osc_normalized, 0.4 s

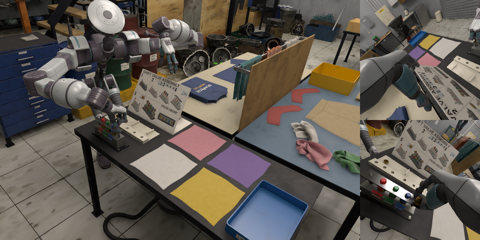R 814 -208 134, 0 0 -100, -29 96 0, 0, tips 5 46 153, 39 72 156, 9 55 88. L 637 193 344, 0 0 -100, -100 0 0, 119, tips 22 14 152, 30 -130 154, 6 -130 154. Base. Camera 1962 -606 941, -69 48 -53, 54 84 5

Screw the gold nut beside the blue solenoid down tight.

[0.000, 0.000, 0.000, 0.000, 0.000, 0.000, 1.00, 0.033, -0.023, 0.004, -0.025, 0.020, 0.003, 0.000, 0.000, 0.000, 0.000, 0.000, 0.000, 0.000, 0.000, 0.000, -1.00, 0.000, 0.000, 0.000, 0.000, 0.000, 0.000, 0.000, 0.000, 0.000, 0.000, 0.000, 0.000]
